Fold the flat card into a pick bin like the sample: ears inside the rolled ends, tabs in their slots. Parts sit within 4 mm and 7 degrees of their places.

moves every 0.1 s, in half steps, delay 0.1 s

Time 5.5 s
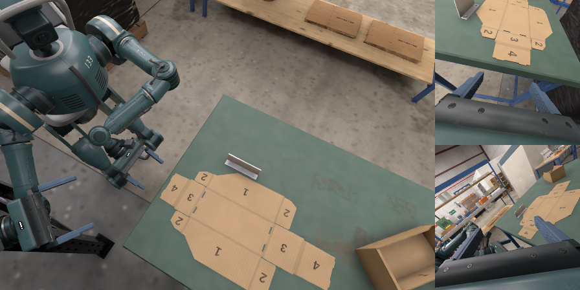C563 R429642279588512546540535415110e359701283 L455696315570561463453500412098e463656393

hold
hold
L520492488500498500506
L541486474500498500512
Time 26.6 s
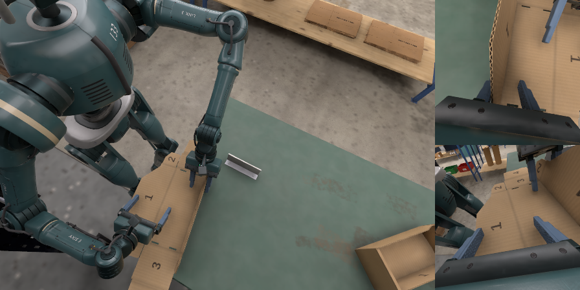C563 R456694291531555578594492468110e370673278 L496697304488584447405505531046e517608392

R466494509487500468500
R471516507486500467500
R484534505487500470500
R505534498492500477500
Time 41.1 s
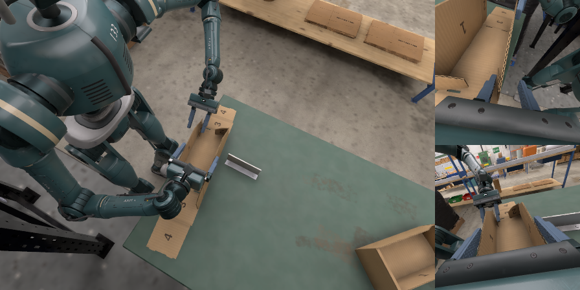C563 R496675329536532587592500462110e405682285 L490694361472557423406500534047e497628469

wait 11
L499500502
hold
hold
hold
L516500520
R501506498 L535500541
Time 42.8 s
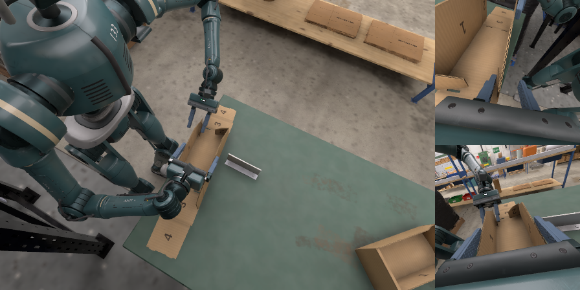C563 R496675329536532587592500462110e405682285 L490694361472557423406500534047e496628470

R501504498 L539496559501498503500
R500502496504500497500 L538492565503496506494
R498492495506500497500 L537484554504490514500
R498482492508500498500 L542476536506486519486
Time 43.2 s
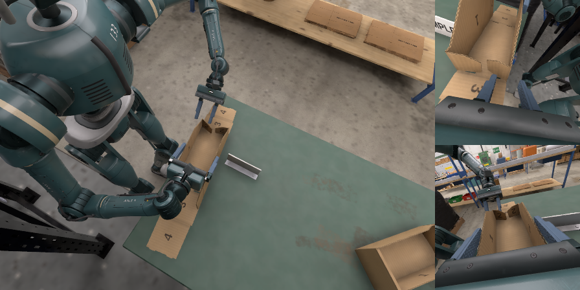C563 R496675329537531588592500462110e405682285 L499692374472558423405496531042e489623477

R498476492509500496500 L544470528508484523500
R498476492508500498500 L545468526509482525493
R498482495505500498500 L543470525509480525500
R499490497 L543472525509480525492
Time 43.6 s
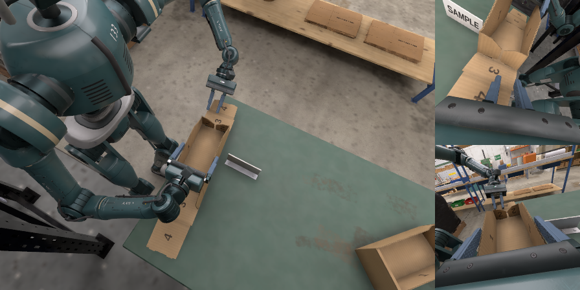C563 R495670328537526589592501462110e405682285 L508686381472557423404478518025e488619479

L539482532509482525500
L535496541509482525493
L532506547509480525500
L528510549510482524490
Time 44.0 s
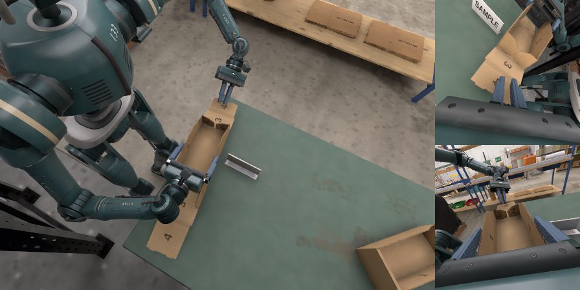C563 R495670327537525589592500461110e405682285 L517683388472557423409459502010e487618480

L526512545508484523500
L522510539506486519500
L513508523504492509500
hold
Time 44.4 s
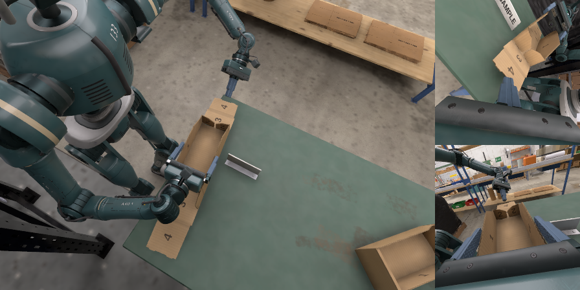C563 R495670327537525589592500461110e405682285 L522685398472557423417446490000e486618481

hold
L500500500500500500500
L500504500501498503500
L497526496504494509500
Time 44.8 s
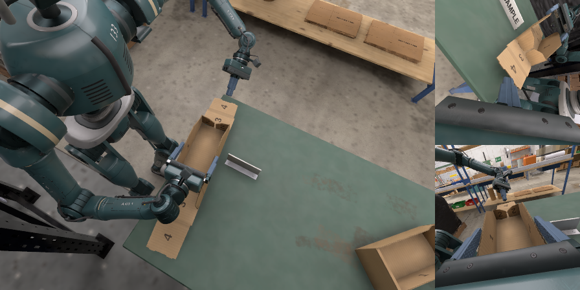C563 R495670327537525589592500462110e405682285 L522685398472558423417445488000e486618481

L494548490507488517500
L492546482507482522500e520514484
L490532476507480524500
L488514467509482525500
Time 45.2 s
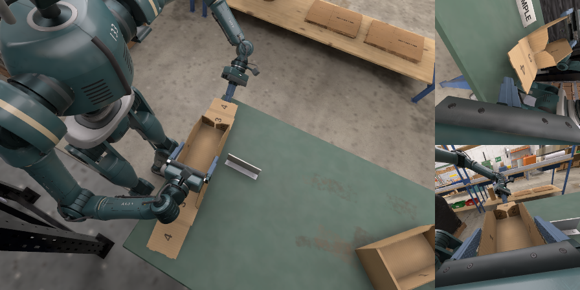C563 R495670327537525589592500462110e405681285 L521694394473557423429434476000e490621478

R502504501 L485504460510484524500
R503514504497500501500 L490500468508482523500
R502524505495500502500 L494500481507480524500
R502528508492500502500 L498500495509480525500
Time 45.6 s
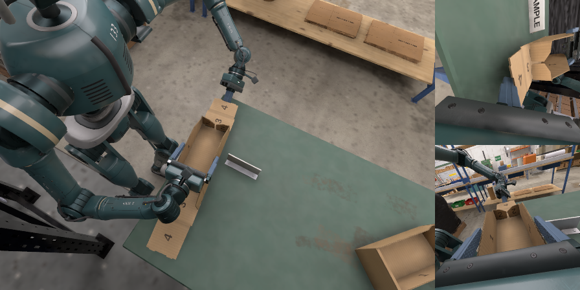C563 R496672328537527589592500461110e405682285 L519695388472557423447424463000e491622476

R502524508 L500496500509480525510
R502510505505500498500 L500488500511480526508
R500500500514500496500 L500476496511480526514
R498494499523500492500 L498464487508484523500
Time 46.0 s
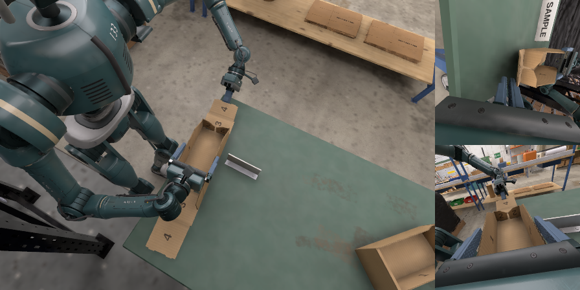C563 R496674329537526589592500462110e404682286 L518692387472558423469419450012e491620476

R498490499528500490500 L495456479506486519518
R500494500522500493500 L491456466503492511500
R500500500515500497492 L487462452500496504516
L484476446
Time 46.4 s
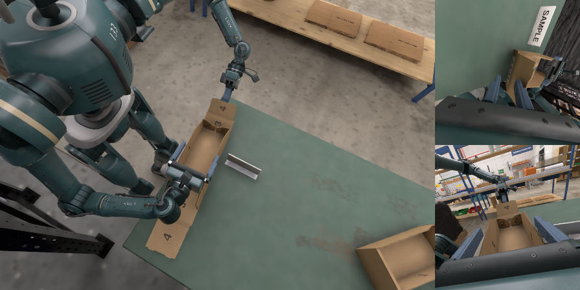C563 R496671329538512592592500462104e404683289 L516683380472558423481418446039e491618476

R498508499504500500489 L483488443
R498508499504500500500 L482498445
R498508499504500500500 L483502452
R500512500499500502500 L486502458
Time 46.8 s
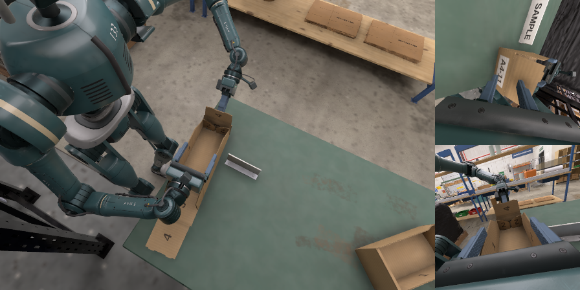C563 R496671329538511592592500462093e403683289 L512682369472557423481418446041e496620472

R500516500494500503500e501502503 L489504465501500498493
R500516500491500504500 L492504473
R500514500488500505500 L492504480e515496485
R500512500488500505500 L497506489e509496491
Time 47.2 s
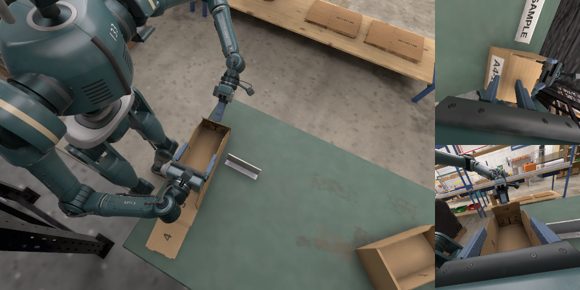C563 R496672329538520590592500461093e404683288 L510682363473558423480418446034e499621469

R500512500491500504500
R500510500494500503500
R500510500496500503513
hold
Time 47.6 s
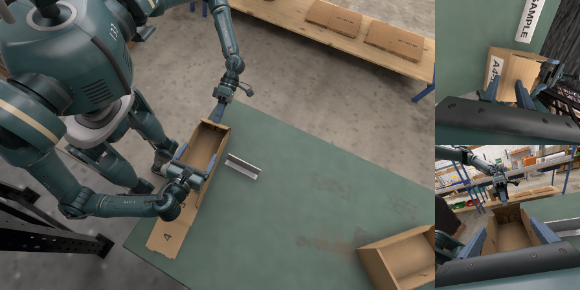C563 R496672329537524590592500461094e405682286 L510683363473558423480418446033e499621469

hold
hold
hold
hold
L497510494511500497500
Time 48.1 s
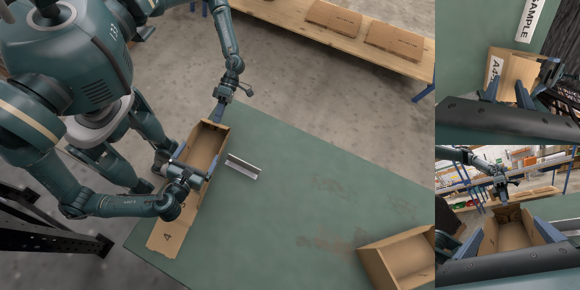C563 R496672329537523590592500462107e405682286 L510683363473558423480418446033e499621469

L496518491522500493500
L497518494530502491500
L501514498535502489494
L502512501536500488500
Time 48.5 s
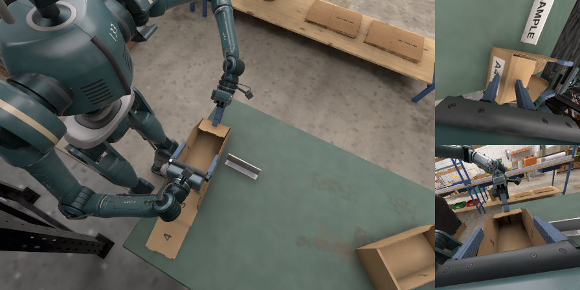C563 R496672329537523590592500462107e405682286 L509685362477573436475432431030e505616463

L502510501536498488500
L502512501535500489500
L502512501535500489497
L502514501534500487500
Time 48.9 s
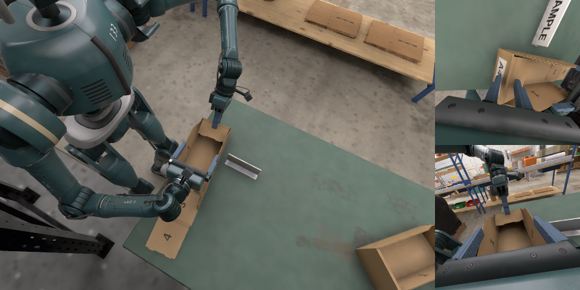C563 R496672329537523590592500462107e405682286 L509687361484589457470454416026e511611454

L503516504534500487500e529476441
L504518505536500488500
L503518506536500488491
L504512509536498488500
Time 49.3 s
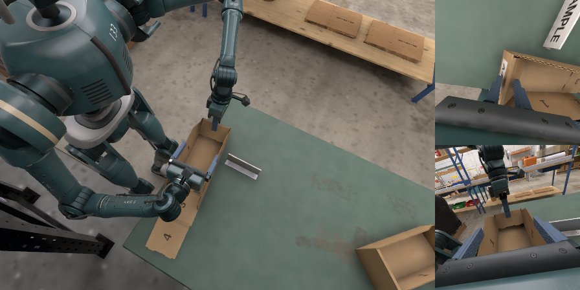C563 R496672329537523590592500462107e405682286 L509689362495599484466483407017e517606441

L505506507533498488494
L505504507524500493500
L505504507516500495500
hold
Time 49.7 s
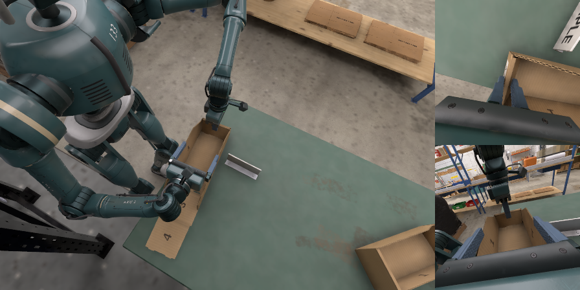C563 R496672329537523590592500462107e405682286 L509689362500600499465499406016e519603431

hold
L503504506504498500490
hold
hold
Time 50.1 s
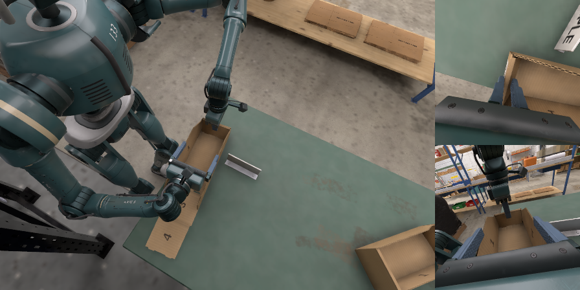C563 R496672329537523590592500462107e405682286 L509689362500600499465499406015e519603431

hold
L503504506504498500510
L503504506504498500505
hold
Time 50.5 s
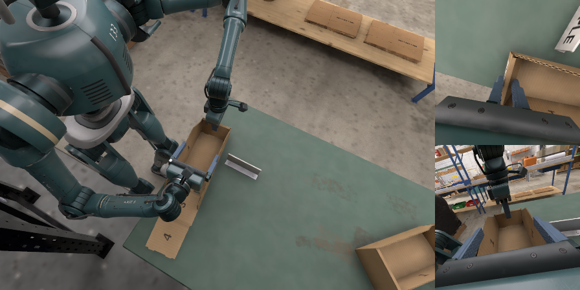C563 R496672329537523590592500462107e405682286 L509689363500600499466499406022e519603431

L503506504
L503510504502500501493
hold
L503504504
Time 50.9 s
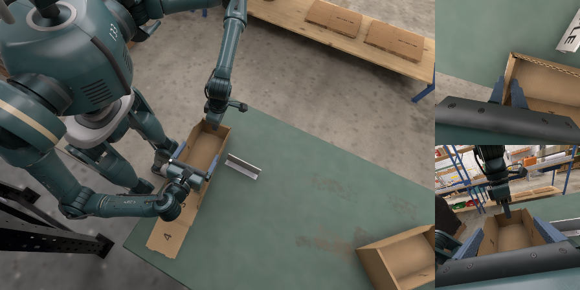C563 R496672330537523590592500462107e405682286 L509689363500600499466499406016e519603430

L503502504502498501492
L503502504502498501492
L503502504503500499492
hold
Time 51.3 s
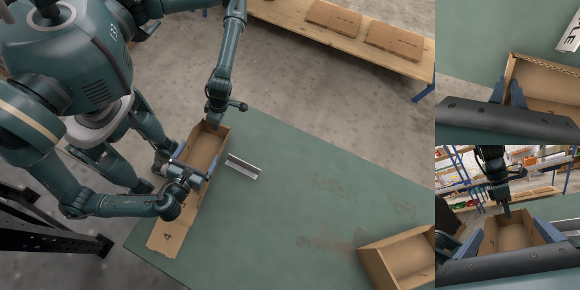C563 R496672330537523590592500462107e405682286 L509689363500600498466498406015e519603431

hold
L503502504504498500510
L503502504504498500505
hold
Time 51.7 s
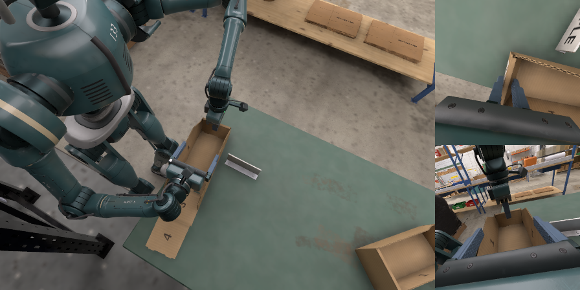C563 R496672330537523590592500462107e405682286 L510689363499600499466499406025e519603431

hold
hold
L501506503
L501508503501500498493
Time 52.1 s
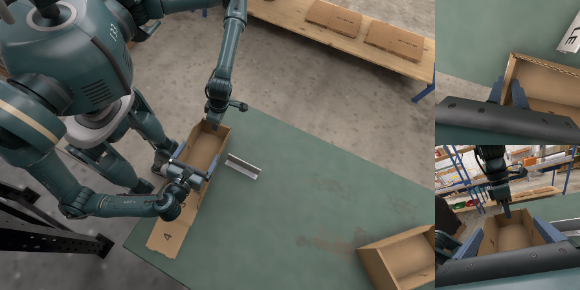C563 R496672330537523590592500462107e405682286 L509689363500600499466499406017e519604431

L502504501
L503500504502500501500
L503500504502500501492
L503500504503500499492
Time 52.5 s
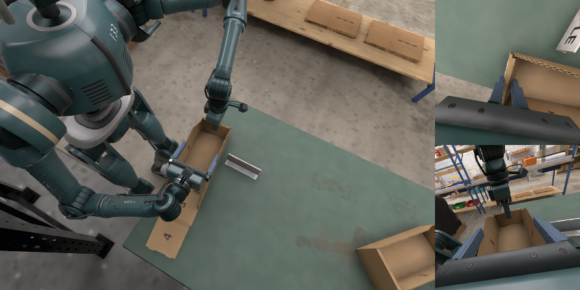C563 R496672330537523590592500462107e405682287 L510689363500600499466499406016e519604431

L503500504503500499492
hold
hold
hold
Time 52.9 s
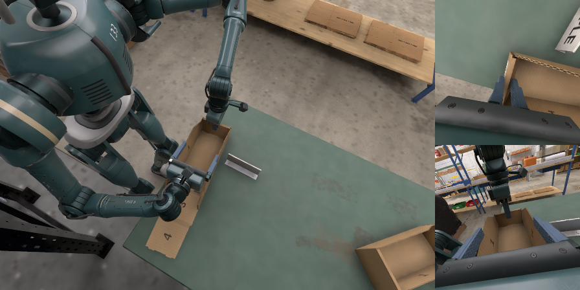C563 R496672330537523590592500462107e405682287 L510689363499600498466498406015e519604432

L503500504505498498510
hold
L500500500
L498504495
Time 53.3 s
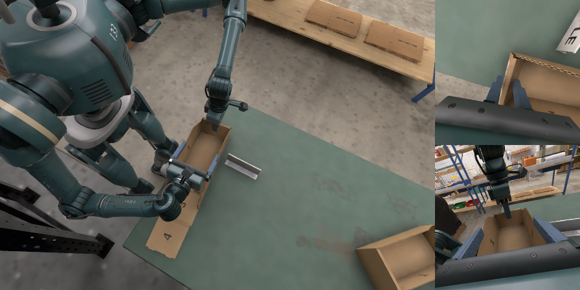C563 R496672330537523590592500462107e405682287 L509689363500600500466500406025e519603431

L498510492502500501509
L498520490e504504484
L498526492
L499522497
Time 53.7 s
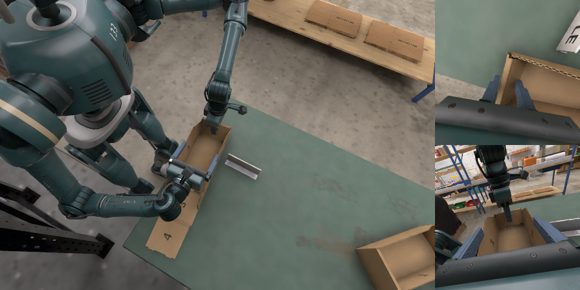C563 R496672330537523590592500462107e405682287 L509692361500600500466500406034e520605427

L500514500500500500495
L502504501
L503500504500500500494
L503496504
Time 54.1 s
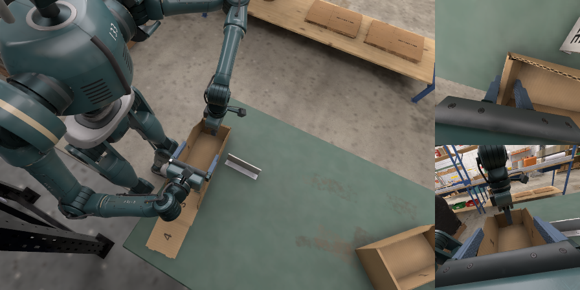C563 R496672330537523590592500462107e405682287 L509694362500600500466500406026e520606428

L503494504500500500496
L503494504
L503492504501500498495
L503490504503500499500
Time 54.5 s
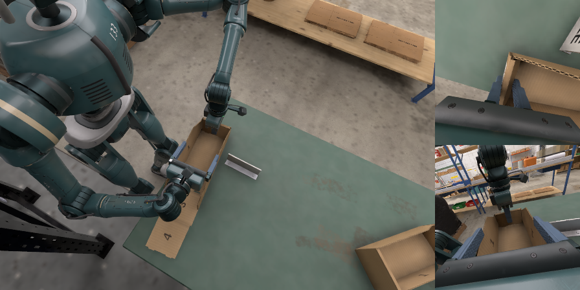C563 R496672330537523590592500462107e405682287 L509693362500600499466499406021e520605429

L503490506503500499494
L503492506
L503492504502498501494
L503490504
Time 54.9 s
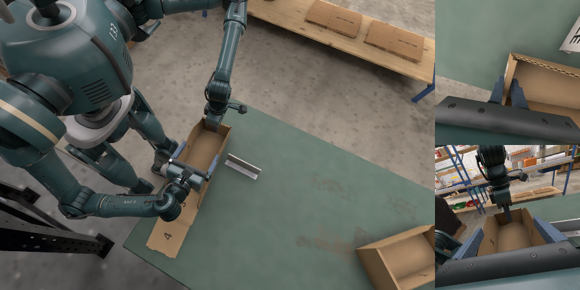C563 R496672330537523590592500462107e405682287 L510692363500600499466499406015e519604430

L502490501503500499494
L502490501
L501492498500500500495
L501492498497498501495
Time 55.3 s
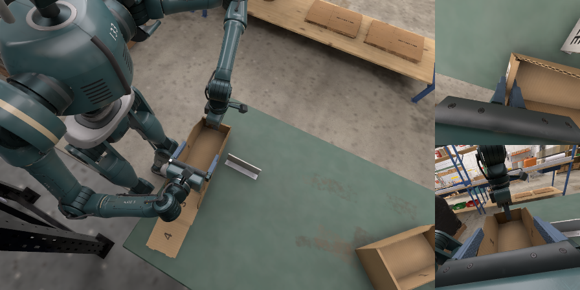C563 R496671329537523590592500462107e405682286 L510691364500600501466501406009e519604430

hold
hold
L499494497497500501500
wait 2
L501498498
L501502498
L499506497
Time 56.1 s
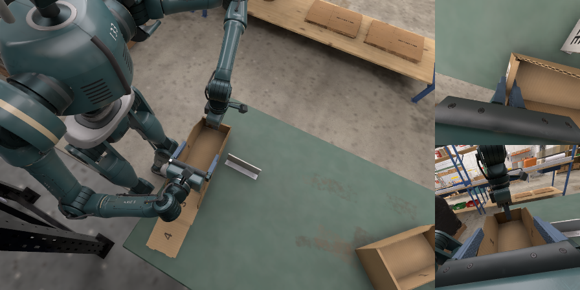C563 R496671330537523590592500462107e405682287 L510691364500600501465501406009e519604430

L499506497497498501508
hold
L500500500
L500508500
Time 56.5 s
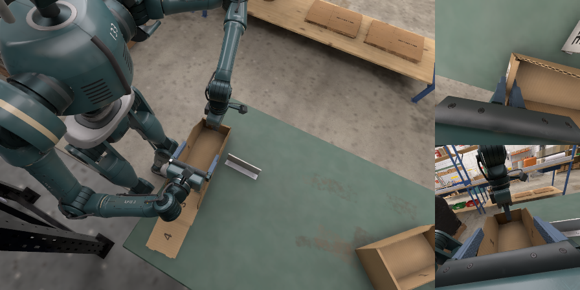C563 R496672330537523590592500462107e405682287 L510693363500600500466500406009e519605430

L500514500
R499512497 L500516500
L500518500
hold
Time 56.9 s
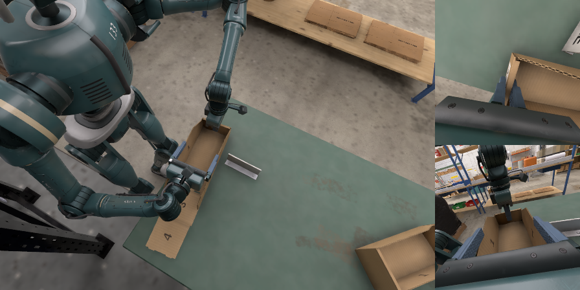C563 R496672330537523590592500462107e405682287 L510693363500600500466500406010e520605430

L500512500500500500512
hold
hold
hold
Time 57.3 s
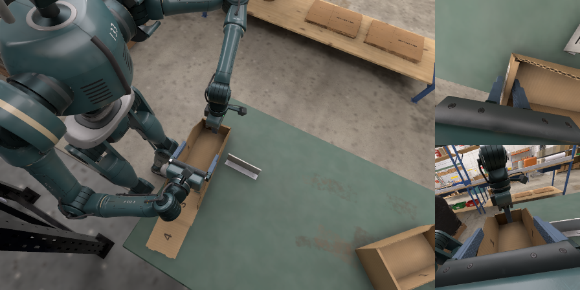C563 R496672330537523590592500462107e405682287 L510695363500600500466500406022e520606429

L502496501
L502472501
L500448500
L500438500e494462511
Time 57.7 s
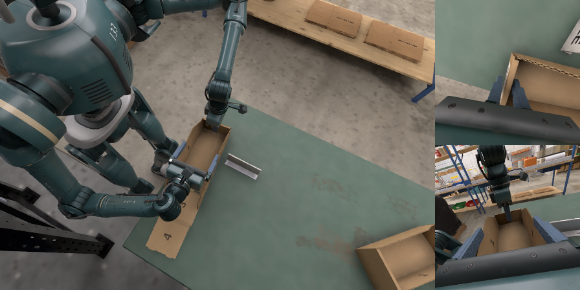C563 R496672330537523590592500462107e405682287 L510689363500600499466500406022e519603431

L500442500502506501500
L503464499502542501500
L503490499502582501489
L500500500502600501500
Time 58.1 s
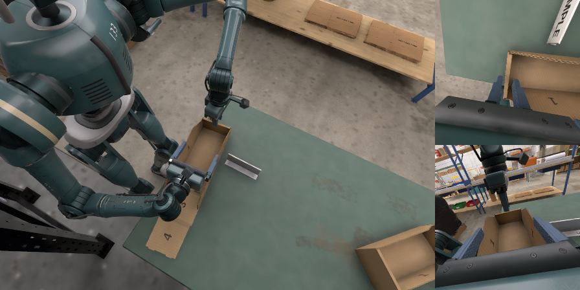C563 R496672330537523590592500462107e405682287 L510681363500600500438500421017e518599432

L500502500502604501491e500496500
L500502500500604500500
L501502498500604500495
L501500498502604501500
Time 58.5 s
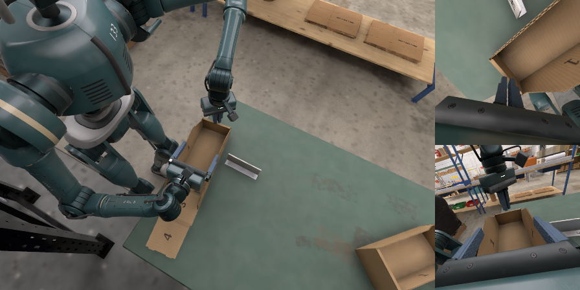C563 R496672330537523590592500462107e405682287 L510681363500600500401500488000e518599432

L503502499502596501500e500494496
L502512501500558500500
L500522500500522500500
L500526500
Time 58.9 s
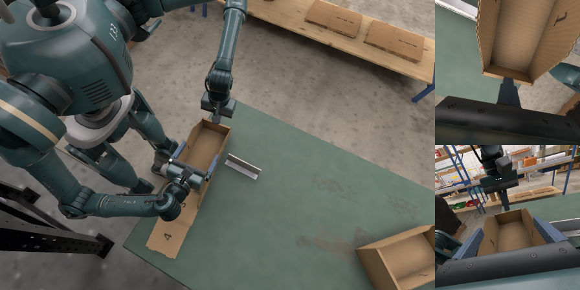C563 R496672330537523590592500462107e405682287 L510684363500600500406500534000e519599432

L501524498
L502526501
L502530501
L502532501
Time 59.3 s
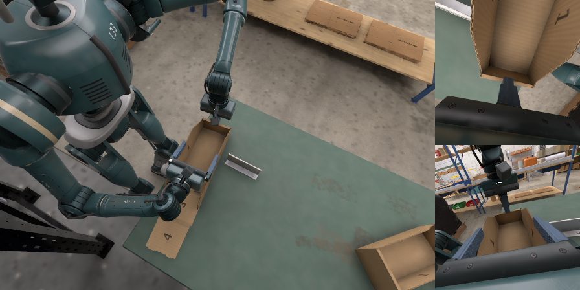C563 R496672330537523590592500462107e405682287 L510684363501600500406501534000e519600431

L502530501
L502518501
L502504501
L502484501
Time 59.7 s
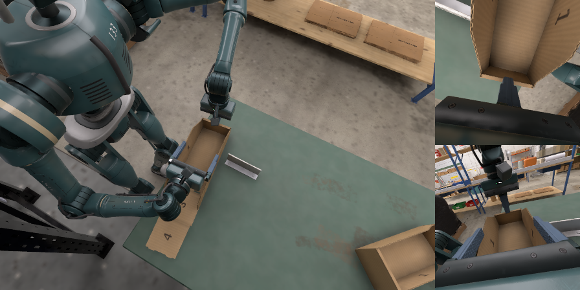C563 R496672330537523590592500462107e405682287 L510684363500600500406500534000e519600431

L502468501
L500474500
L500490500
hold
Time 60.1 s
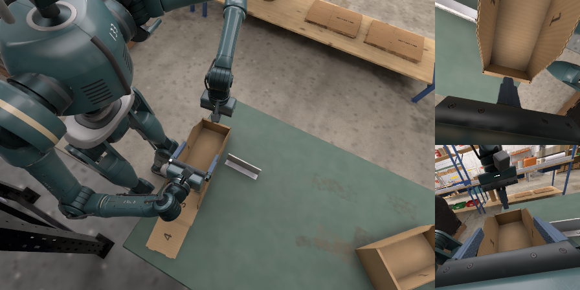C563 R496672330537523590592500462107e405682287 L509679363500600500406500534000e518598433

L503500499
R500508496 L504500497497500501510
R501494494 L505490491489500503507
R506478489495500502496 L507480483480500508510
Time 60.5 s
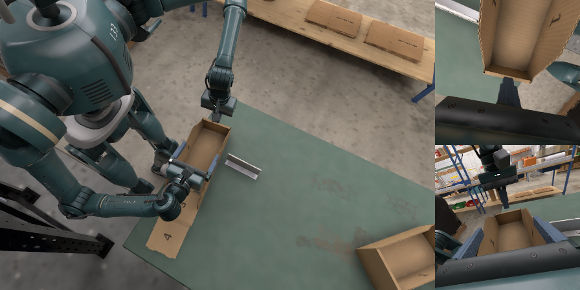C563 R496672329537524590592501462106e405682286 L510678363499600496406500534004e518598434

R520472472492500502500 L510474476472500510500
R536478449489498503488 L514474474468500513509
R547488430486498506500 L517472473468500513500
R551494418485498508486e559462457 L517472473467500512505
